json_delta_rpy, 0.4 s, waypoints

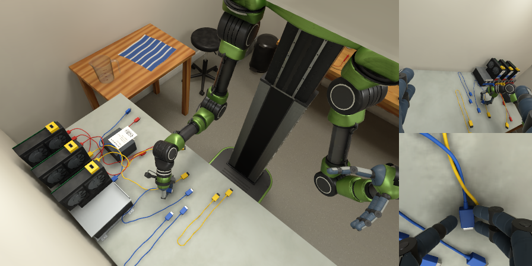R 552 -141 885, -4 6 -100, -85 -52 0, 20, tips 0 -19 145, 12 18 146, -12 18 146. L 368 352 1346, 81 -50 -29, -40 -85 34, 126, tips 0 75 145, 12 -74 147, -12 -74 147. Base. Camera 805 162 1934, -46 -31 -83, -65 76 7

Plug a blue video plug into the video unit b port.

{"right": {"position": {"x": 10.4, "y": 6.3, "z": -10.0}, "rotation": {"roll": 0.0, "pitch": -0.1, "yaw": 0.0}, "grip": 0.18, "thumb": {"thumb_x": 0.0, "thumb_y": -1.6, "thumb_z": 0.8}, "index": {"index_x": 0.0, "index_y": 1.0, "index_z": 0.0}, "middle": {"middle_x": 0.0, "middle_y": 1.0, "middle_z": 0.0}}, "left": {"position": {"x": 0.0, "y": 0.7, "z": 0.6}, "rotation": {"roll": 0.1, "pitch": 0.1, "yaw": 0.2}}, "base": {"forward": 0.0, "left": -0.9, "turn_left": 0.0}}
